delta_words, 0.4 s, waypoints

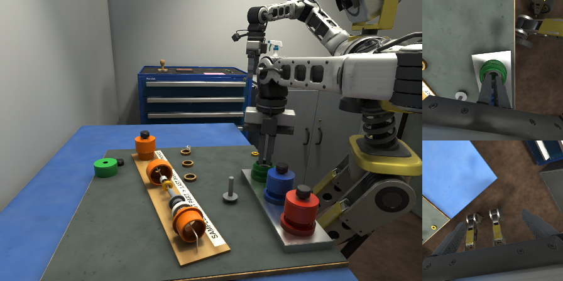R 169 125 1098, 0 100 0, 31 0 95, 110. L 139 270 600, 0 100 0, 98 0 -18, 7. Base. Camera 1170, 1 35 94, 100 -3 0

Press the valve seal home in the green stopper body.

L down 18 open 2 B500500500
